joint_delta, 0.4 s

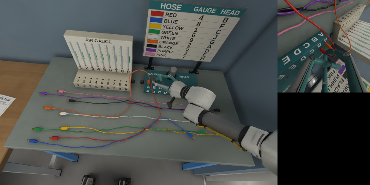R joints -61 121 25 101 59 11 33, 711 -293 72, 63 53 -56, 42 37 83, 41, tips 0 53 154, 8 11 199, -7 11 200. Torso joints 335. Base. Camera 236 -191 692, 54 -1 -84, 7 -100 6

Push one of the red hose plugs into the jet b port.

R479498506493502499491488t500500500i486490494m514490494 B500500500
